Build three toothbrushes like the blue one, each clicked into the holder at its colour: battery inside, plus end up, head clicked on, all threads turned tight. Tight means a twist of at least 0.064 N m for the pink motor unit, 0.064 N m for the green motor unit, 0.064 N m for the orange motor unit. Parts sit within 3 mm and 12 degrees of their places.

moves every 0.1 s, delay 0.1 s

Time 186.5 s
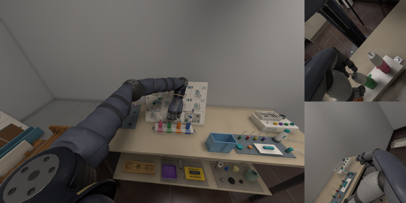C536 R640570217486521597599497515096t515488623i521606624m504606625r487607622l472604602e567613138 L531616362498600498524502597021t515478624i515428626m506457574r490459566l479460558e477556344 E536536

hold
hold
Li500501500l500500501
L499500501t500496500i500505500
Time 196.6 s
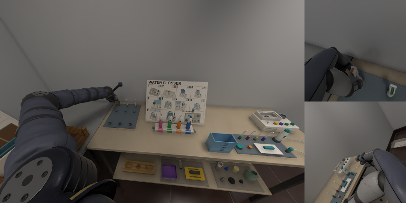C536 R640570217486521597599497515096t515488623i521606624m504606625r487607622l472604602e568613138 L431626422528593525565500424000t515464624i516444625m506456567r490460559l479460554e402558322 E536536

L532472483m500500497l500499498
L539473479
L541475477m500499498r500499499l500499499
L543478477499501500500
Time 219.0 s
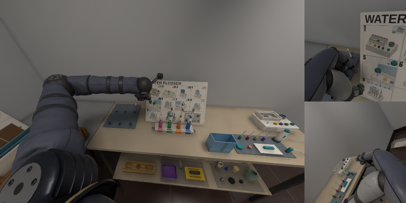C536 R640570217486521597599497515096t515488623i521606624m504606625r487607622l472604602e567613138 L492596385531593521556500417014t515474624i515433625m506456574r490460566l478461560e412549330 E536536

L463518534500504500500
L464519534500504500500
L466521535501504500500
L468524534501504500500
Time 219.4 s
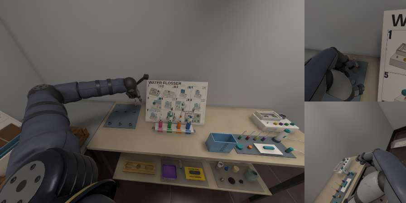C536 R640570217486521597599497515096t515488623i521606624m504606625r487607622l472604602e567613138 L477603399532593518550500413014t515474624i515433625m506456574r490460566l478461560e405553325 E536536

L472528532500504500500e500502499
L476529530500503500500e504500503
L483528525500502500500e508501507
L490527519500502500500e509503508
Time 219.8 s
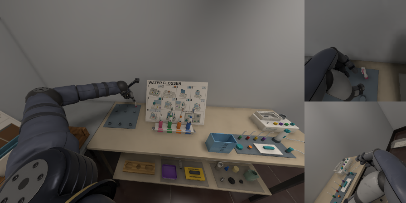C536 R640570217486521597599497515096t515488623i521606624m504606625r487607622l472604602e567613138 L464615413533593517545500411014t515474624i515433625m506456574r490460566l478461560e405555325 E536536

L497522512e510501508
L501517507
L503508504
hold
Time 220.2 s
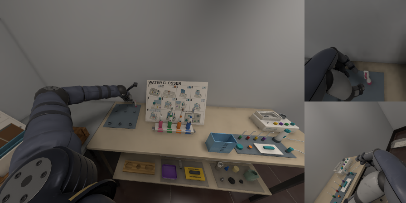C536 R640570217486521597599497515096t515488623i521606624m504606625r487607622l472604602e567613138 L461626419533593516543500410014t515474624i515433625m506456574r490460566l478461560e409556328 E536536

hold
hold
hold
L504507502501501499500
L507514503
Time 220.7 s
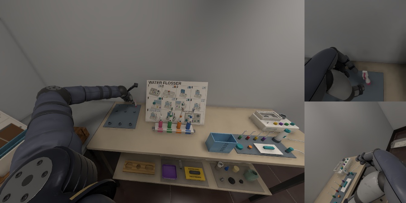C536 R640570217486521597599497515096t515488623i521606624m504606625r487607622l472604602e567613138 L462626419533593516543500410014t515474624i515433625m506456574r490460566l478461560e409556328 E536536

L508515504
L507513504
L506510502
L503506502
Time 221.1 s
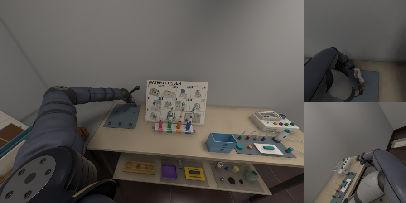C536 R640570217486521597599497515096t515488623i521606624m504606625r487607622l472604602e567613138 L465632421534592516542500409014t515474624i515433625m506456574r490460566l478461560e413557331 E536536

L502503501
hold
hold
hold
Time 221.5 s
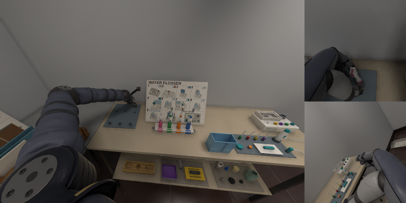C536 R640570217486521597599497515096t515488623i521606624m504606625r487607622l472604602e567613138 L466633422534592516542500409014t515474624i515433625m506456574r490460566l478461560e415557332 E536536

Lt500495500i500504500
hold
Li500504500
Lt500496500i500504500
Lt500496500i500504500
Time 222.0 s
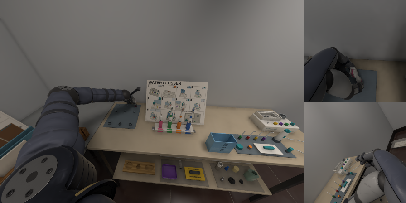C536 R640570217486521597599497515096t515488623i521606624m504606625r487607622l472604602e567613138 L466633421534592516542500409008t515469624i515437625m506456574r490460566l478461560e415557332 E536536

Lt500496500i500504500
Lt500496500i500505500
Lt500496500i501505500
Lt500498500i501505500
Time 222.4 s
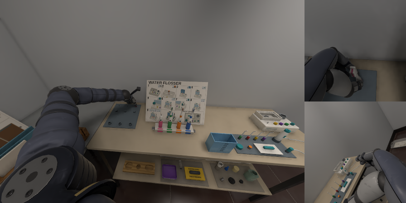C536 R640570217486521597599497515096t515488623i521606624m504606625r487607622l472604602e567613138 L466633422534592516542500409001t515465624i516442626m506456575r490460566l478461560e415557332 E536536

Lt500497499i500503499m500500499
Lt501492497i501507497m500500497r500499498l501500498
Lt501491497i501507497r500500497
Lt501490497i502509497m500500497r500500497l501500497
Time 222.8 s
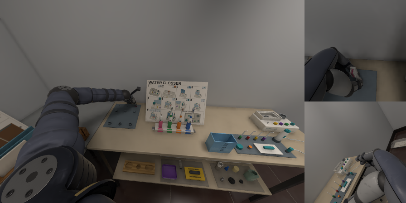C536 R640570217486521597599497515096t515488623i521606624m504606625r487607622l472604602e567613138 L466633421534592516542500409000t515464624i516443625m506456572r490460564l479461558e415557332 E536536

Lm500500497r500500497
L500496500m500500497r500500497l501500497
L500490500i501509497m500500497r500500497
L501484497
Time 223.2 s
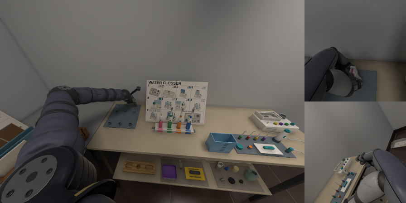C536 R640570217486521597599497515096t515488623i521606624m504606625r487607622l472604602e567613138 L466632421534592516542500409000t515464624i517443625m506456569r490460561l479461555e414557332 E536536

L504479492m500500497r500499497l500500498
L509472486
L514468479
L519467473m500500497r500499498l500499498
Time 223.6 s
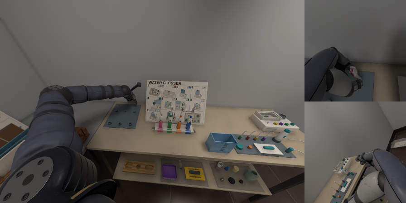C536 R640570217486521597599497515096t515488623i521606624m504606625r487607622l472604602e567613138 L469622417534592517543500409000t515464624i516443625m507456566r490459558l479461553e411556329 E536536

L522468469e493491493
L525471467e494492495
L527473465499501500500m500499499r499499499l500499499
L528477464
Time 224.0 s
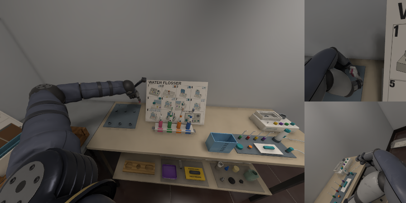C536 R640570217486521597599497515096t515488623i521606624m504606625r487607622l472604602e567613138 L479608403534592517542501409000t515464624i516443625m507456564r490459557l479460551e407553326 E536536

L529479464
L531481464
L532483464e513488509
L533486463e517485511
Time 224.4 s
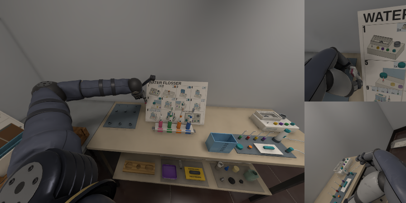C536 R640570217486521597599497515096t515488623i521606624m504606625r487607622l472604602e567613138 L492599387534592516542500409000t515464624i516443625m507455563r490458556l478459551e409551328 E536536

L533489463
L532492465500501500500
L530496468
L526501473
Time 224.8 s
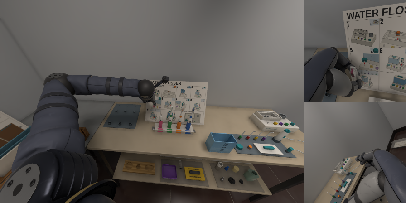C536 R640570217486521597599497515096t515488623i521606624m504606625r487607622l472604602e567613138 L506594371535592516541501409000t515464624i516443625m507455563r490458556l478459551e418545333 E536536

L522506480e525492510
L516510487
L509512494
L503510498
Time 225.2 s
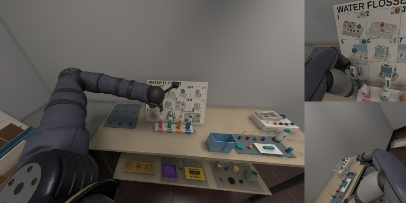C536 R640570217486521597599497515096t515488623i521606624m504606625r487607622l472604602e567613138 L515597363534592516541500409000t515464624i516443625m507455563r490458556l478459551e428542338 E536536

hold
hold
hold
hold
L501500500
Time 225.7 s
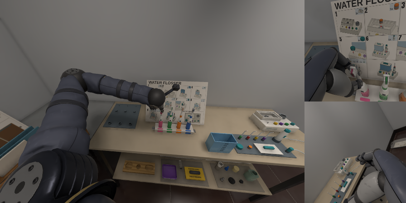C536 R640570217486521597599497515096t515488623i521606624m504606625r487607622l472604602e567613138 L515599363535592516541500409000t515464624i516443625m507455563r490458556l478459551e430543339 E536536

L501500499501501501500
L501501499t502491497r500499500l500499500
L500503500
L500505500
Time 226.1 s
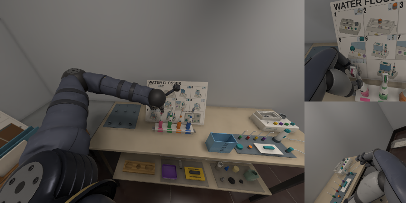C536 R640570217486521597599497515096t515488623i521606624m504606625r487607622l472604602e567613138 L516599363534593516540501408000t515464624i516443625m507455563r490457556l478458551e430543339 E536536

L500505500
L500503500
hold
hold
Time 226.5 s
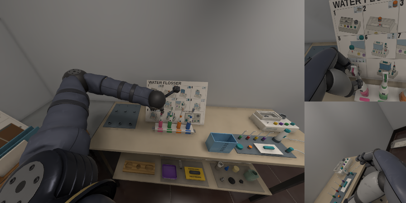C536 R640570217486521597599497515096t515488623i521606624m504606625r487607622l472604602e567613138 L516601363534593516540501408000t516463624i516443625m507455563r490457556l478458551e431543339 E536536

L499502500
L498503500
L498505500
L499507500
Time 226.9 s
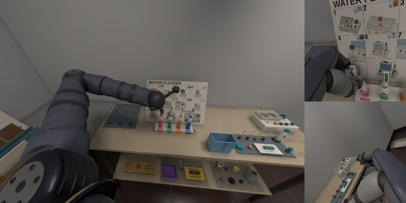C536 R640570217486521597599497515096t515488623i521606624m504606625r487607622l472604602e567613139 L515601363534593517540501408000t516463624i516443625m507455563r490457556l478458551e430544339 E536536

L499508500
L499509500
L499507500
hold
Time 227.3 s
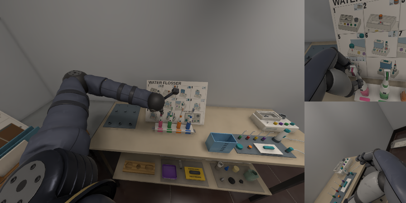C536 R640570217486521597599497515096t515488623i521606624m504606625r487607622l472604602e567613139 L515603363534592517540502408000t517463624i516443625m507455563r490457556l478458551e430545339 E536536

hold
L500508500t500489497i502512496
L500511500t501480492i504521491m500500501r500500501l501501501
L499512500t502471487i505529485
L499513500t502470486i506529485
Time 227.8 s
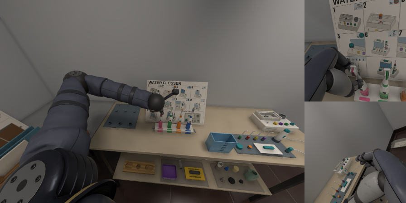C536 R640570217486521597599497515096t515488623i521606624m504606625r487607622l472604602e567613139 L515604363535592517540502408000t517463624i516444625m507455563r490457556l478458551e430545340 E536536

L499514500m500500499r500500499l500499499
L500513501
L499513500
L499514500
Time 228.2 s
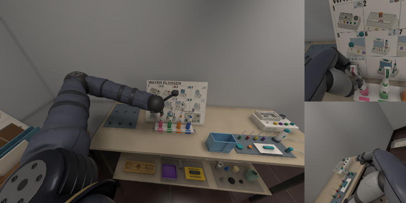C536 R640570217486521597599497515096t515488623i521606624m504606625r487607622l472604602e567613139 L515605363535592518540502409000t517463624i516444625m507455563r490457556l478458551e431546340 E536536

hold
hold
L499505501e501496500
L499498501
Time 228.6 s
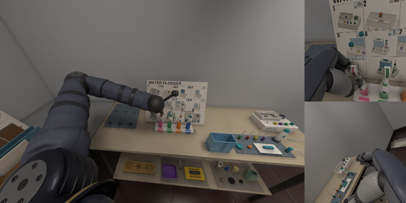C536 R640570217486521597599497515096t515488623i521606624m504606625r487607622l472604602e567613139 L515605363535592518540502409000t517463624i516444625m507455563r490457556l478458551e430546340 E536536

L500497502
hold
hold
hold
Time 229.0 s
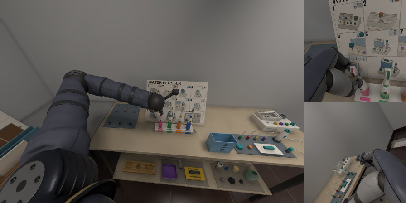C536 R640570217486521597599497515096t515488623i521606624m504606625r487607622l472604602e567613138 L515604363534593516540501409000t516463624i516444625m507455563r490457556l478458551e430544339 E536536

Lt502477491i504522490
Lt500492497i501508497
Lt500501500i500499500
Lt500502500i499498500
Lt500503500i500497500
Lt500504500i499497500
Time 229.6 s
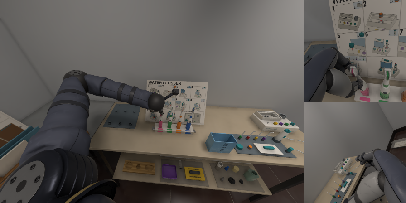C536 R640570217486521597599497515096t515488623i521606624m504606625r487607622l472604602e567613138 L515604363534593516540501409002t516465624i516442626m507455563r490457556l478458551e430544339 E536536

Lt499508500i499491500m500502503r500500503l501502502
Li499493500m500501504r500501504l500501503
Li500495500m500501508r500503505l501502506
Li500498500r500502506l500501503
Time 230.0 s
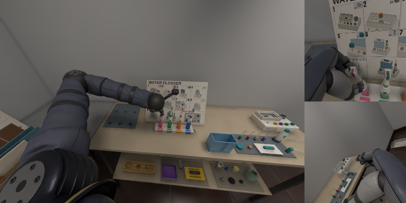C536 R640570217486521597599497515096t515488623i521606624m504606625r487607622l472604602e567613138 L515604363534593516540501408011t515472624i515435625m507456565r490458558l478459553e430544339 E536536

L499499499m500500503l501502503
L495491497m499500502r500499503l501501503
L490482495m499500502r500500502
L483476496500500499500r500500502
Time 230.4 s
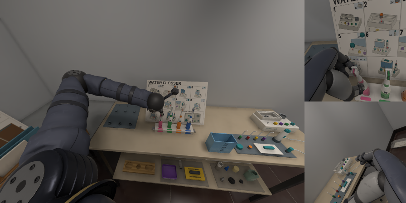C536 R640570217486521597599497515096t515488623i521606624m504606625r487607622l472604602e567613138 L514602362534593516540501408014t515473624i515432625m507457571r490460564l479461557e429544338 E536536

L477474499501499497500m500500502l500500501
L468475505502497495500m500500502
L459480511502495494500
L455488514503495493500
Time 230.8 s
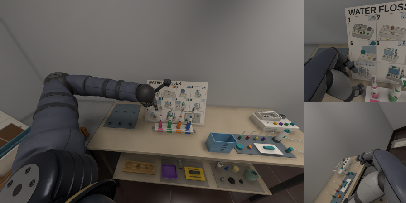C536 R640570217486521597599497515096t515488623i521606624m504606625r487607622l472604602e567613138 L504591362538591519542501409014t515474624i515432626m506457573r490460566l479461559e416545332 E536536

L456496514503495493500
L463504513503496494500
L471510511502497496500
L480513507501498498500
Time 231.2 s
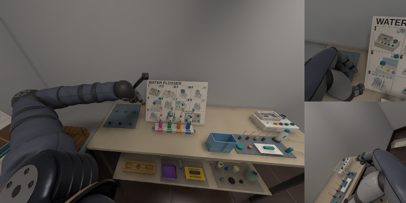C536 R640570217486521597599497515096t515488623i521606624m504606625r487607622l472604602e568613138 L486589368545586525549500413014t515474624i515432626m506457574r490460566l479461559e398555317 E536536

L488512504501499499500
L495507502
hold
hold
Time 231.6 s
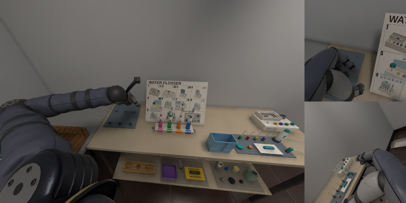C536 R640570217486521597599497515096t515488623i521606624m504606625r487607622l472604602e567613138 L479593371547584527550500414014t515474624i515432626m506457574r490460566l479461559e393559311 E536536

hold
hold
L500500500
hold
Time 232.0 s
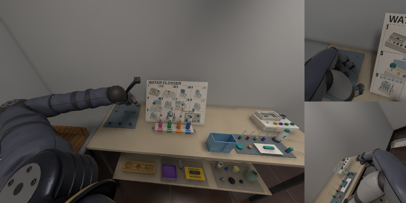C536 R640570217486521597599497515096t515488623i521606624m504606625r487607622l472604602e567613138 L479593371546584527550500414014t515474624i515432626m506457574r490460566l479461559e393559312 E536536

hold
hold
hold
hold
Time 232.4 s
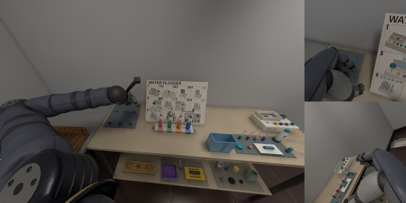C536 R640570217486521597599497515096t515488623i521606624m504606625r487607622l472604602e567613138 L479593371547584527550500414014t515474624i515432626m506457574r490460566l479461559e393559312 E536536

done
